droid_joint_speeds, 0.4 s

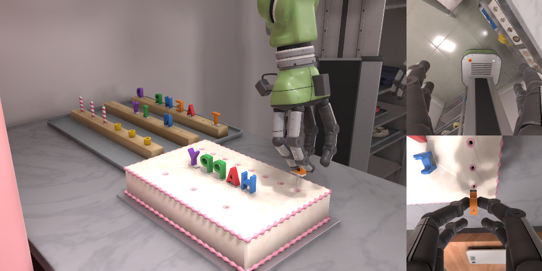R joints 8 39 6 61 151 117 3, 682 -239 130, 20 15 -97, -66 75 -2, 5, tips 18 -11 147, 18 10 147, -18 19 147, -18 -19 147. L joints -20 -45 86 71 120 148 -130, 378 87 159, 0 0 -100, 0 -100 0, 126, tips 18 74 147, 18 -74 147, -18 -74 147, -18 74 147. Torso joints 814. Base. Camera 1308 -376 414, -93 -5 -36, -4 100 -1

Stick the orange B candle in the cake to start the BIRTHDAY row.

[0.00, 0.00, -0.04, -0.03, 0.05, -0.10, 0.06, 1.00, 0.000, 0.000, 0.000, 0.000, 0.000, 0.000, 0.000, 0.000, 0.000, 0.000, 0.000, 0.000, 0.00, 0.00, 0.00, 0.00, 0.00, 0.00, 0.00, 0.00, 0.000, 0.000, 0.000, 0.000, 0.000, 0.000, 0.000, 0.000, 0.000, 0.000, 0.000, 0.000, 0.000, 0.000, 0.000, 0.000]
